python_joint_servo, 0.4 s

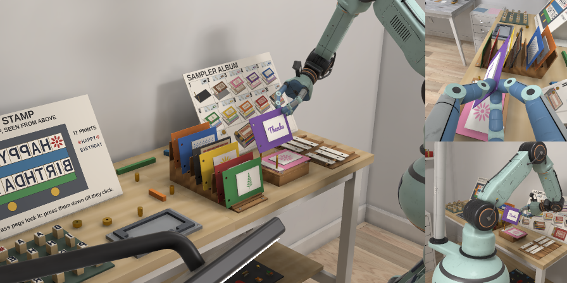R joints 20 36 106 64 81 -35, 443 59 186, 2 92 -40, 89 -20 -41, 0, tips 0 -9 145, 5 3 145, -5 2 146. Torso joints 276. Base. Camera -405 1675 821, 52 -77 -38, -82 -57 1
arm.servo_j([0.352, 0.633, 1.851, 1.116, 1.405, -0.610])
arm.gripper.move(0.000)
arm.move_thumb(0.000, -0.009, 0.145)
arm.move_index(0.005, 0.003, 0.145)
arm.move_middle(-0.005, 0.002, 0.146)
torso.move(0.276)
base.move(0.000, 0.000, 0.000)

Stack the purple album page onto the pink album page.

arm.servo_j([0.369, 0.739, 1.721, 1.035, 1.521, -0.293])
arm.gripper.move(0.036)
arm.move_thumb(0.000, 0.017, 0.127)
arm.move_index(-0.026, -0.015, 0.115)
arm.move_middle(0.027, -0.016, 0.115)
